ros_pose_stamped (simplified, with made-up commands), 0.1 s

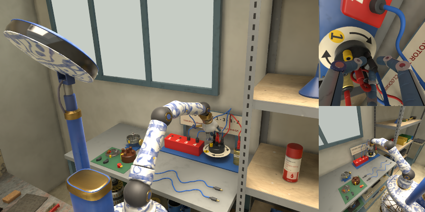R 740 -60 139, 48 -8 -88, 86 -14 48, 25, tips 0 -21 147, 18 10 147, -17 11 146. Base. Camera -582 -553 879, 78 52 -36, 53 -84 -5
pose: {position: {x: 0.7398, y: -0.0604, z: 0.1386}, orientation: {x: 0.738, y: 0.627, z: 0.163, w: 0.189}}
gripper: {position: 0.0254}
thumb: {thumb_x: 0.0000, thumb_y: -0.0211, thumb_z: 0.1467}
index: {index_x: 0.0180, index_y: 0.0097, index_z: 0.1467}
middle: {middle_x: -0.0173, middle_y: 0.0113, middle_z: 0.1464}
base: {forward: 0.0000, left: 0.0000, turn_left: 0.000}

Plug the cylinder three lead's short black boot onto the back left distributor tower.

pose: {position: {x: 0.7408, y: -0.0605, z: 0.1413}, orientation: {x: 0.729, y: 0.638, z: 0.157, w: 0.192}}
gripper: {position: 0.0257}
thumb: {thumb_x: 0.0000, thumb_y: -0.0207, thumb_z: 0.1468}
index: {index_x: 0.0171, index_y: 0.0106, index_z: 0.1463}
middle: {middle_x: -0.0193, middle_y: 0.0083, middle_z: 0.1464}
base: {forward: 0.0001, left: 0.0000, turn_left: 0.000}
